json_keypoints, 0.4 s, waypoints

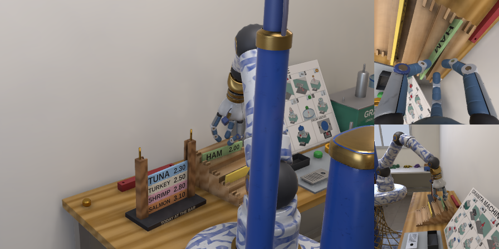R 541 -295 147, 24 2 -97, 97 6 24, 25, tips 0 -21 146, 18 10 146, -18 10 146. Base. Camera -671 797 865, 73 -56 -38, -61 -79 1
{"arm": {"points": [512.1, -296.7, 263.2, 518.9, -296.1, 141.3, 562.8, -293.5, 152.2], "thumb": [0.0, -20.7, 146.2], "index": [17.6, 10.2, 146.4], "middle": [-18.2, 10.4, 146.5]}, "base": [0.0, 0.0, 0.000]}

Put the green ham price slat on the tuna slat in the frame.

{"arm": {"points": [513.4, -296.3, 251.3, 520.1, -295.6, 129.4, 564.2, -292.9, 140.3], "thumb": [0.0, -19.7, 146.2], "index": [16.7, 9.7, 146.4], "middle": [-17.3, 10.0, 146.5]}}
